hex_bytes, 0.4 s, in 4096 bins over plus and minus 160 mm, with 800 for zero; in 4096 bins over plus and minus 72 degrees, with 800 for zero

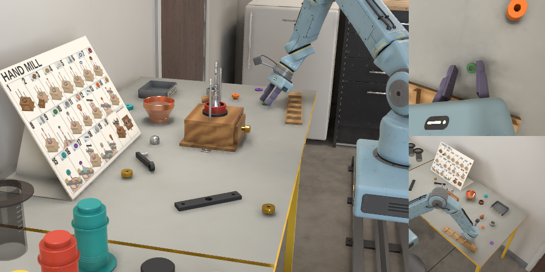R 204 532 1801, -56 81 -16, -28 0 96, 37. Base. Camera 1312, 1 35 94, 100 -2 0

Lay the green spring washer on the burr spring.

7DC7F382C8008008007CD800800800
